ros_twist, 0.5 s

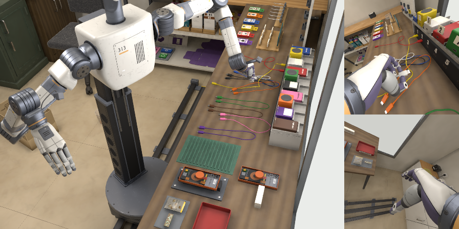R 359 -479 372, 0 0 -100, 100 0 0, 96, tips 15 -12 123, 21 106 124, 4 106 125, -13 107 122, -28 104 102. L 297 633 68, 28 20 -94, 53 -85 -3, 5, tips 18 -32 106, 18 -59 108, 7 -45 65, -10 -42 58, -21 -41 52. Base. Camera 1218 -695 1237, -58 47 -66, 67 74 -6

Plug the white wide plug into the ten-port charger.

right_twist: {linear: {x: 0.000, y: 0.000, z: 0.000}, angular: {x: 0.00, y: 0.00, z: 0.00}}
right_gripper: {position: 0.096}
right_thumb: {thumb_x: 0.000, thumb_y: 0.000, thumb_z: 0.000}
right_index: {index_x: 0.000, index_y: 0.000, index_z: 0.000}
right_middle: {middle_x: 0.000, middle_y: 0.000, middle_z: 0.000}
right_ring: {ring_x: 0.000, ring_y: 0.000, ring_z: 0.000}
right_little: {little_x: 0.000, little_y: 0.000, little_z: 0.000}
left_twist: {linear: {x: 0.128, y: 0.062, z: -0.075}, angular: {x: 0.00, y: 0.00, z: -0.02}}
left_gripper: {position: 0.000}
left_thumb: {thumb_x: 0.000, thumb_y: 0.000, thumb_z: 0.000}
left_index: {index_x: 0.001, index_y: 0.004, index_z: -0.004}
left_middle: {middle_x: 0.000, middle_y: 0.000, middle_z: -0.002}
left_ring: {ring_x: 0.000, ring_y: -0.002, ring_z: -0.002}
left_little: {little_x: 0.000, little_y: 0.002, little_z: 0.001}
cmd_vel: {linear: {x: 0.000, y: 0.000}, angular: {z: 0.000}}
